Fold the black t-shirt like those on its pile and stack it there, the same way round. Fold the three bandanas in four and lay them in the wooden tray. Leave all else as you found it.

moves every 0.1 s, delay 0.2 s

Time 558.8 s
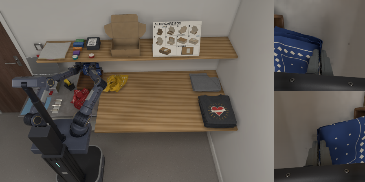C549 R378862673499540591499591460003e413817551 L341862674506541591501409541003e296814558

R500491499502500500500 L499491498
R500490499502500500500 L499491499502500500500
R499491500502500500500 L499491500502500500500
R499493501 L499493501502500500500
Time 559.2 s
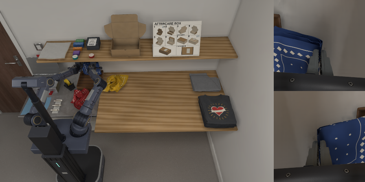C549 R378859673499539592499592461003e413816551 L341859674506539592500408539003e296813557

R499495503 L499495502
R500497505501500500500 L499497504
R499498507 L499498507
R499498508 L499498508
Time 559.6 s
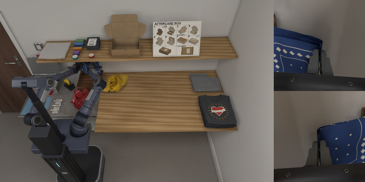C549 R378857675499538593499593462003e412816551 L341857675506538593501407538003e296813557

R499498508 L499498508
R499498506 L499498506
R499498503 L499499503
R499499501 L499499501
